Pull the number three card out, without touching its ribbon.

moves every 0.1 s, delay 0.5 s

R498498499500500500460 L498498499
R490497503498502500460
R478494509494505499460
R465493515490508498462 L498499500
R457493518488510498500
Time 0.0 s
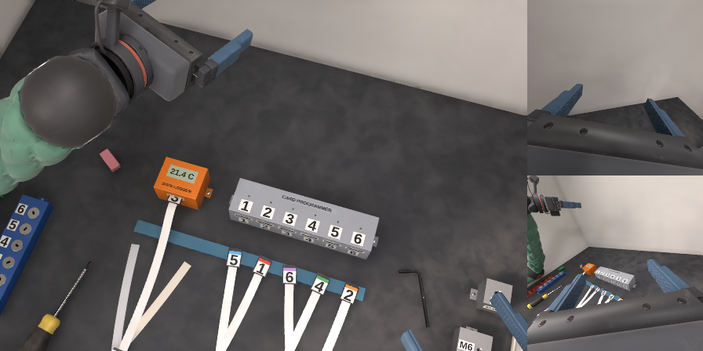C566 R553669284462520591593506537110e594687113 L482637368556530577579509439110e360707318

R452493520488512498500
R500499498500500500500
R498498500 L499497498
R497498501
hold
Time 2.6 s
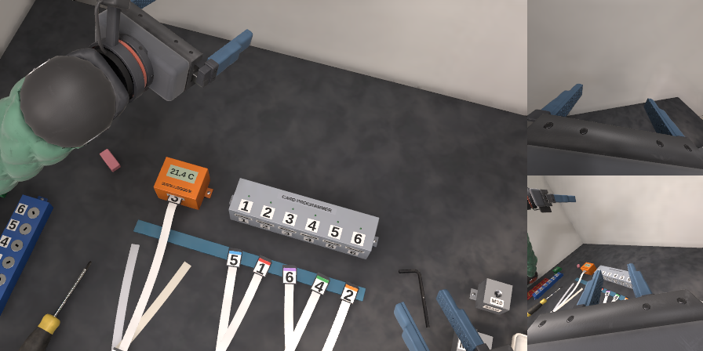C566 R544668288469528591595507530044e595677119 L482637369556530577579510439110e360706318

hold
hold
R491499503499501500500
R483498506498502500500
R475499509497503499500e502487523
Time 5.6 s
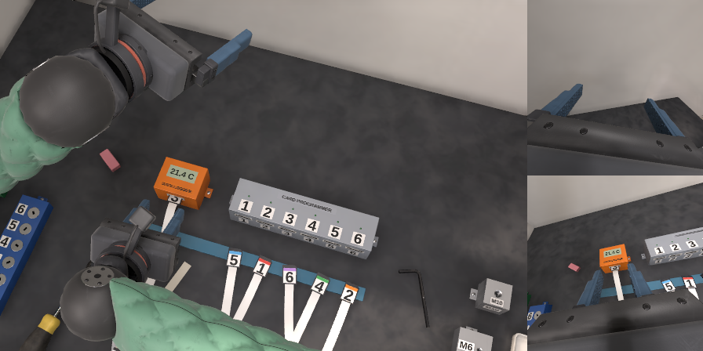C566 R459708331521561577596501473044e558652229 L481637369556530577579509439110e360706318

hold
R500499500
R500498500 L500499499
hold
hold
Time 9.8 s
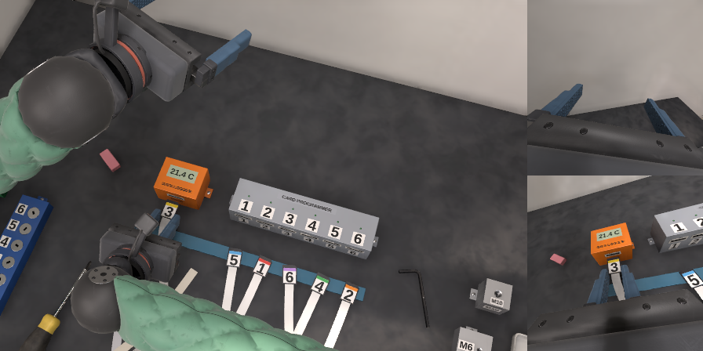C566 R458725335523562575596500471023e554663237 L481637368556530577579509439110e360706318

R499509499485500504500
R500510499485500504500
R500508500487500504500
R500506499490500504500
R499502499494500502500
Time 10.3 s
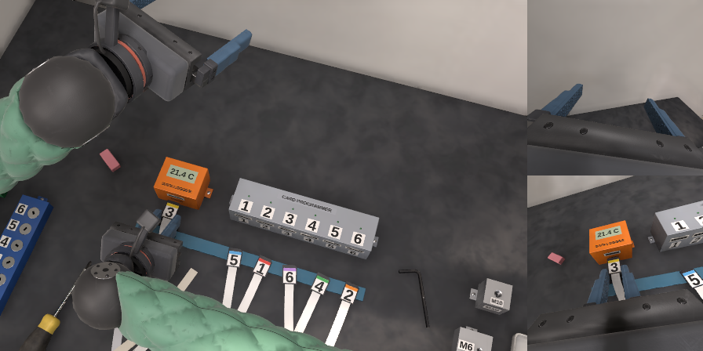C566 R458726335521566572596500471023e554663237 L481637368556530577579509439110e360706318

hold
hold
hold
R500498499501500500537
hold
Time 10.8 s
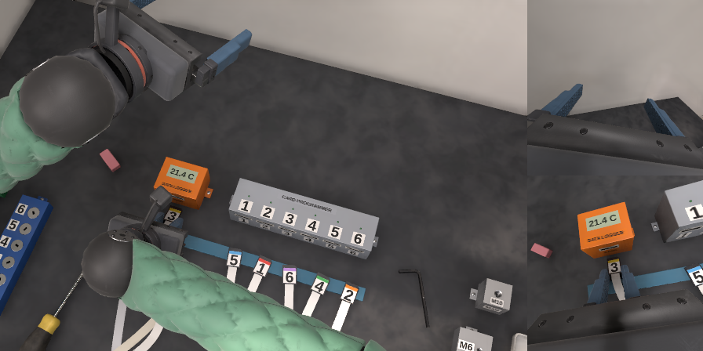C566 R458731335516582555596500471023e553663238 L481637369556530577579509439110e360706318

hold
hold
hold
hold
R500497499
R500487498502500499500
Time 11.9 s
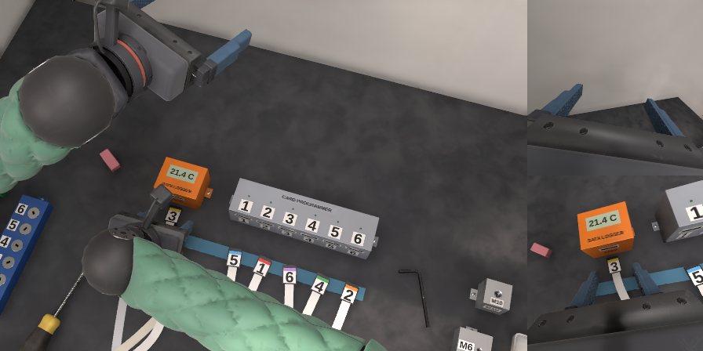C566 R458729335517581556596500471060e554663237 L481637369556530577579509439110e360706318

R495467484508500498500e500488495
R495474486506500498500
R497485491
hold
hold
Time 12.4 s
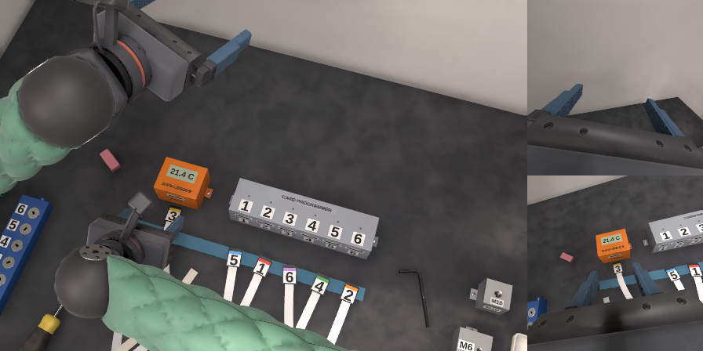C566 R456709329521570568596500471060e555651233 L481637368556530577579509439110e360706318

hold
hold
hold
hold
hold
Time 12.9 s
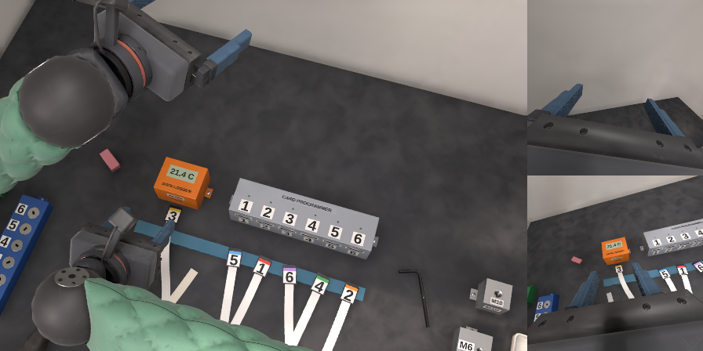C566 R455702325522566572596500471060e555648231 L481637369556530577579509439110e360706318

hold
hold
hold
hold
hold
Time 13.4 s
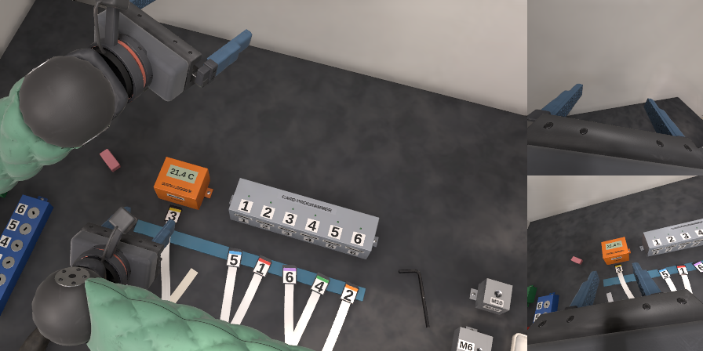C566 R455703325522566572596500471060e555648231 L481637368556530577579509439110e360706318

hold
hold
hold
hold
hold
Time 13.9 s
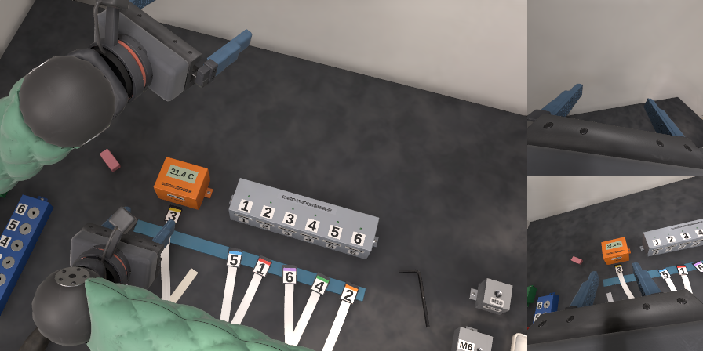C566 R455703325522566572596500471060e555648231 L481637368556530577579509439110e360706318

done
